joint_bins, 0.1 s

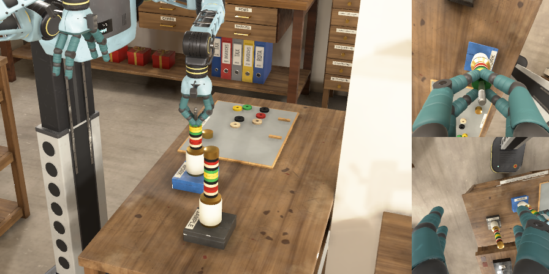R joints 171 81 -138 114 -67 115 124, 343 -379 452, 0 0 -100, 0 100 0, 112, tips 19 -66 131, 19 66 131, -19 66 131, -19 -66 131. L joints 89 -1 -97 71 91 -82 96, 472 -78 213, 0 -2 -100, -90 -43 1, 0, tips 20 6 128, 19 -7 128, -19 -10 129, -19 14 130. Torso joints 870. Base. Camera 1265 -1345 953, -45 76 -47, 85 52 1

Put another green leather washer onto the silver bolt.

128 128 128 128 128 128 128 255 128 128 128 128 128 128 128 128 128 128 128 128 128 128 128 128 128 128 126 64 128 131 128 128 124 129 128 124 129 128 132 129 128 128 128 128
